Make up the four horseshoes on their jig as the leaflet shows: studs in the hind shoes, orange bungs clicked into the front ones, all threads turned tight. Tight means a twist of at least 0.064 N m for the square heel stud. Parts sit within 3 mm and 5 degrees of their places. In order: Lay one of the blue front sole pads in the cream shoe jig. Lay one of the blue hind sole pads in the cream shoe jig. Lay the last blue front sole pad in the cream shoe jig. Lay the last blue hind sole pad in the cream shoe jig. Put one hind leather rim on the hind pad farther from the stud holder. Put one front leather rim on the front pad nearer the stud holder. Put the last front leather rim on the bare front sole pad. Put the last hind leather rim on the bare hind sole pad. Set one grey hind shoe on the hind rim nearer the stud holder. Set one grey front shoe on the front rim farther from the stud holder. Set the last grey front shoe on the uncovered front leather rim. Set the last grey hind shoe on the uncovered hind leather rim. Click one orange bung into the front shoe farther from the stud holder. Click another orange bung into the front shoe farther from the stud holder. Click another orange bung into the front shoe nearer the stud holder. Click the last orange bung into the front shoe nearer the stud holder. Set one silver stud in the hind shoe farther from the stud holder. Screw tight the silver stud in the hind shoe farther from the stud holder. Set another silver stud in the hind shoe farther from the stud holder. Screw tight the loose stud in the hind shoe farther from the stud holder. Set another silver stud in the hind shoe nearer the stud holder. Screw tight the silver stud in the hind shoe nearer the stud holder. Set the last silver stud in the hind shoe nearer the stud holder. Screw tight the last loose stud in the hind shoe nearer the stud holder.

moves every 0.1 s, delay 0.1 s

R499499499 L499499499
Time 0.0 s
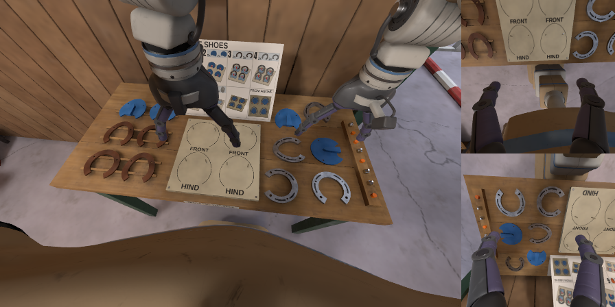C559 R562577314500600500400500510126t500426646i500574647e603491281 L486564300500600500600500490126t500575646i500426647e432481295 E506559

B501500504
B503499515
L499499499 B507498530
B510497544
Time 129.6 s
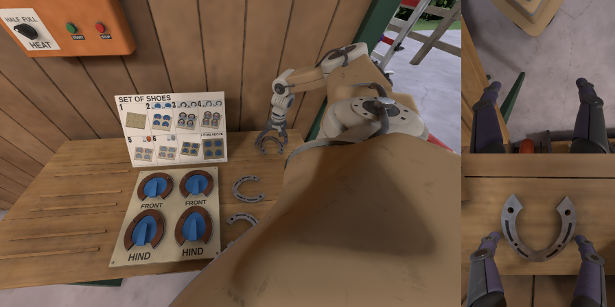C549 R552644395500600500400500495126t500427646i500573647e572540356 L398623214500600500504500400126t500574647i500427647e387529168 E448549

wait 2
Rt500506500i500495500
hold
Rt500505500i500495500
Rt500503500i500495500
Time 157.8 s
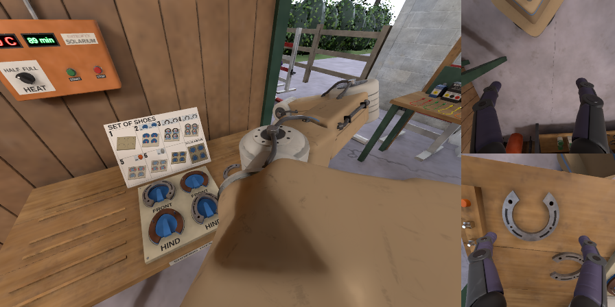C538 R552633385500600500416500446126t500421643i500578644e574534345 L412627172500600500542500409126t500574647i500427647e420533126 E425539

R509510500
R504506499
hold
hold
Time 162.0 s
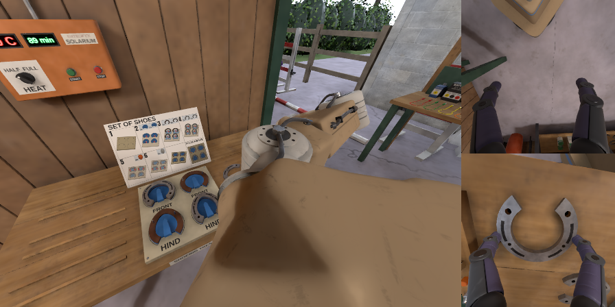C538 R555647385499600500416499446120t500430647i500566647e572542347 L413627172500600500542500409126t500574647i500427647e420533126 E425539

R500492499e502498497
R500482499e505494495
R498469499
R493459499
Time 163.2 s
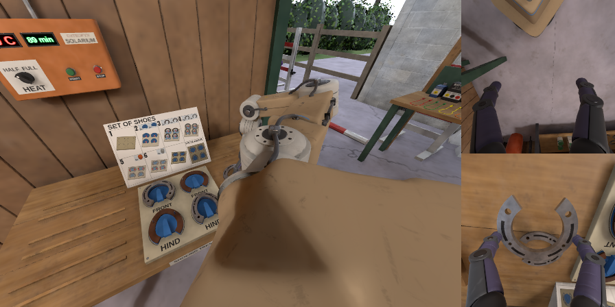C538 R514631385500600500414500449120t500430647i500566647e556538360 L413627172500600500542500409126t500574647i500427647e420532125 E425539

R445497499500501501500
R444497500500502501500
R445497500
R446497499500501500500
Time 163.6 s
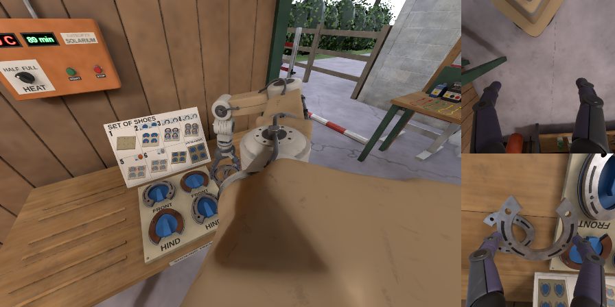C538 R490631385500600500413499451120t500430647i500566647e536540369 L413627172500600500542500409126t500574647i500427647e421532125 E425539

R449497499
R454496499501501501500
R462497499501502501500e461501502
R469498499e466499500
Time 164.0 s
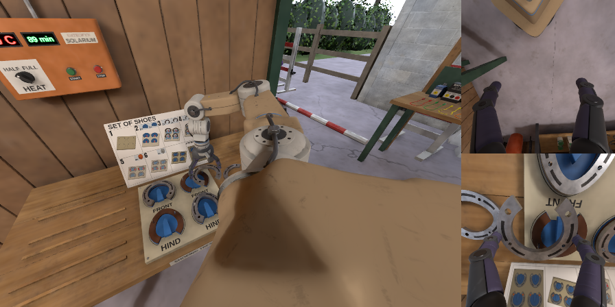C538 R469631385500600499412500452120t500430647i500566647e517542370 L413627172500600500542500409126t500574647i500427647e421532125 E425539

R474499499
R478502499
R485504499
R492505499
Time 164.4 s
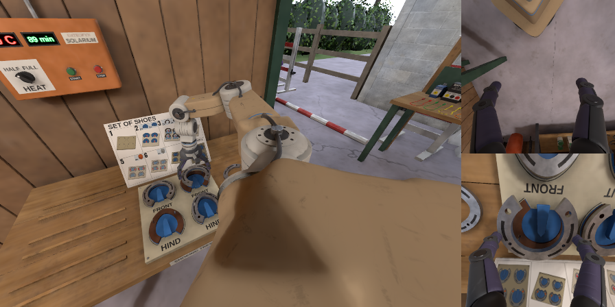C538 R460632385500600500412499453120t500430647i500566647e508542370 L413627172500600500542500409126t500574647i500427647e421532125 E425539

hold
hold
R501497499
R500497499500501500500
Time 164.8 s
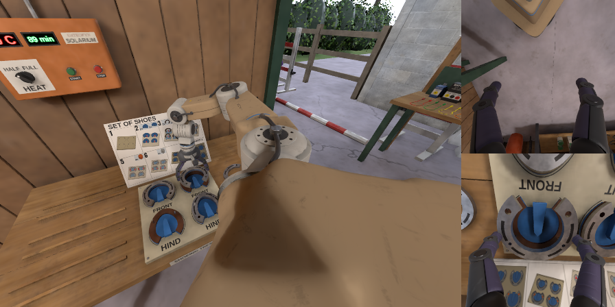C538 R459634385499600500412499453120t500430647i500566647e506543369 L413627172500600500542500409126t500574647i500427647e421532125 E425539

hold
R501497498
hold
hold
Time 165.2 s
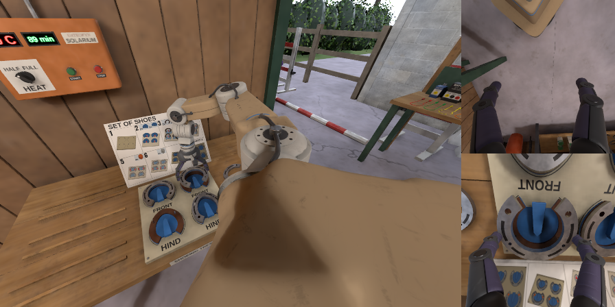C538 R459634385500600500411499454120t500430647i500566647e505543369 L413627172500600500542500409126t500574647i500427647e421532125 E425539

hold
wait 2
R500498499502500501500
R500499499504500502500
R500501499504500502500
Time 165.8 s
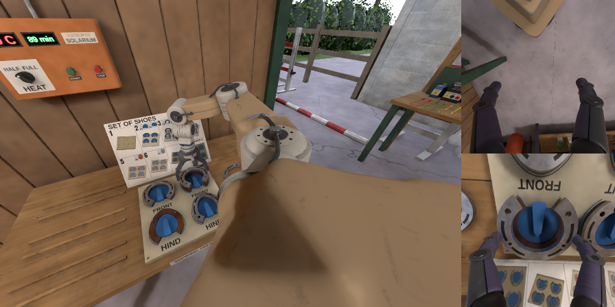C538 R458635385499600502412500453120t500430647i500566647e507543369 L413627172500600500542500409126t500574647i500427647e421532125 E425539

R501504499
R501506499
R500506499
R500504499
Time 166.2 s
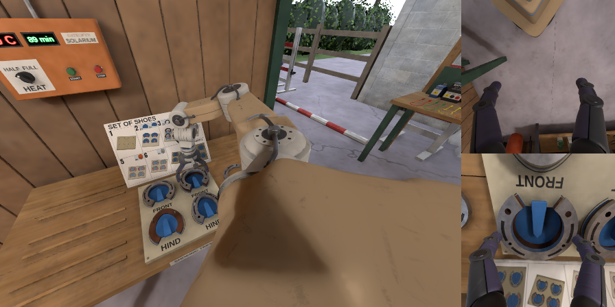C538 R458638385497600504411500453120t500430647i500566647e506544369 L413627172500600500542500409126t500574647i500427647e421532125 E425539

R501503499
R501501499501499500500
hold
hold
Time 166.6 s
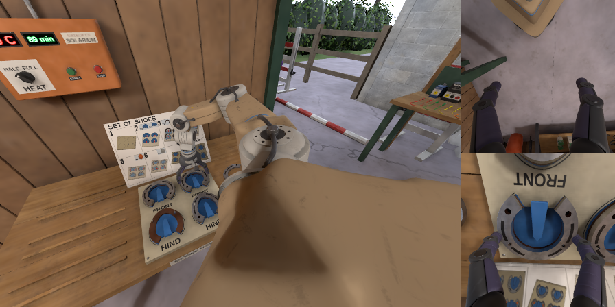C538 R458640385498600505412500453120t500430647i500566647e506545369 L413627172500600500542500409126t500574647i500427647e421532125 E425539

R501498498t500519504i500473503
Rt500506502i500491502
Rt500499500i500501500
Rt500497500i500503500
Rt500495500i500505501
Rt500491496i500510497
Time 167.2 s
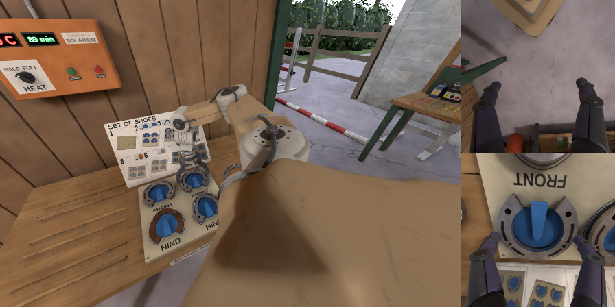C538 R458640385497600505412500453126t500427646i500570647e506545369 L413627172500600500542500409126t500574647i500427647e421532125 E425539

R501498499t500494497i500508497
Rt500498498
Ri500502499
hold
hold
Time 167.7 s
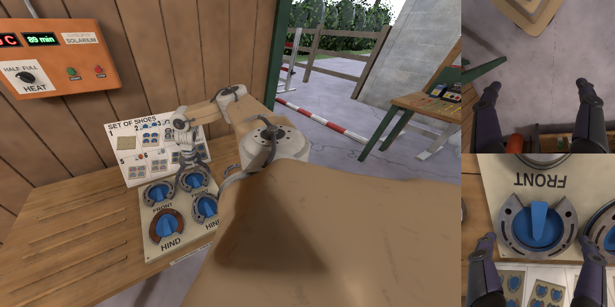C538 R458640385497600505412500453126t500421644i500578644e506545369 L413627172500600500542500409126t500574647i500427647e421532126 E425539

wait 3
R501489499t500506502i500495502
R502479499500502500500
R508477501500507500500t500503502i500499500
R517480504499514500500t500510504i500485505
